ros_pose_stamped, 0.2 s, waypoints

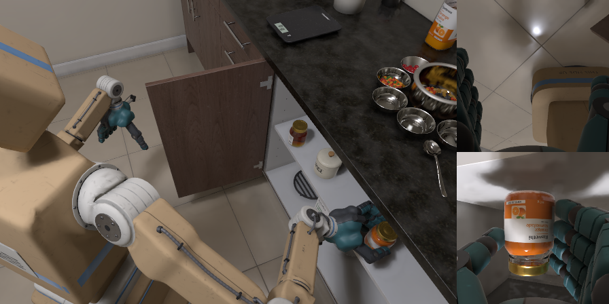R 412 -780 615, 41 -80 -45, 89 46 0, 62, tips 0 -50 180, 43 38 184, 14 38 184, -14 38 184, -43 38 184. L 504 241 494, -12 0 -99, 0 -100 0, 156, tips 0 97 180, 43 -93 183, 14 -93 183, -14 -93 183, -43 -93 183. Camera -110 -536 1543, 55 26 -80, 40 -92 -2
right_pose: {position: {x: 0.4122, y: -0.7795, z: 0.6147}, orientation: {x: 0.444, y: 0.726, z: -0.274, w: 0.448}}
right_gripper: {position: 0.0624}
right_thumb: {thumb_x: 0.0000, thumb_y: -0.0502, thumb_z: 0.1800}
right_index: {index_x: 0.0427, index_y: 0.0380, index_z: 0.1838}
right_middle: {middle_x: 0.0142, middle_y: 0.0379, middle_z: 0.1838}
right_ring: {ring_x: -0.0142, ring_y: 0.0380, ring_z: 0.1838}
right_little: {little_x: -0.0427, little_y: 0.0379, little_z: 0.1838}
left_pose: {position: {x: 0.5035, y: 0.2413, z: 0.4937}, orientation: {x: 0.998, y: 0.000, z: -0.060, w: 0.000}}
left_gripper: {position: 0.1564}
left_thumb: {thumb_x: 0.0000, thumb_y: 0.0966, thumb_z: 0.1802}
left_index: {index_x: 0.0427, index_y: -0.0934, index_z: 0.1834}
left_middle: {middle_x: 0.0142, middle_y: -0.0934, middle_z: 0.1834}
left_ring: {ring_x: -0.0142, ring_y: -0.0934, ring_z: 0.1834}
left_little: {little_x: -0.0427, little_y: -0.0934, little_z: 0.1834}

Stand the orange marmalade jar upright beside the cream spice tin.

right_pose: {position: {x: 0.4336, y: -0.7555, z: 0.6172}, orientation: {x: 0.398, y: 0.752, z: -0.246, w: 0.464}}
right_gripper: {position: 0.0475}
right_thumb: {thumb_x: 0.0000, thumb_y: -0.0337, thumb_z: 0.1781}
right_index: {index_x: 0.0427, index_y: 0.0303, index_z: 0.1826}
right_middle: {middle_x: 0.0142, middle_y: 0.0303, middle_z: 0.1826}
right_ring: {ring_x: -0.0142, ring_y: 0.0303, ring_z: 0.1826}
right_little: {little_x: -0.0427, little_y: 0.0302, little_z: 0.1826}
left_pose: {position: {x: 0.5035, y: 0.2414, z: 0.4936}, orientation: {x: 0.998, y: 0.000, z: -0.060, w: 0.000}}
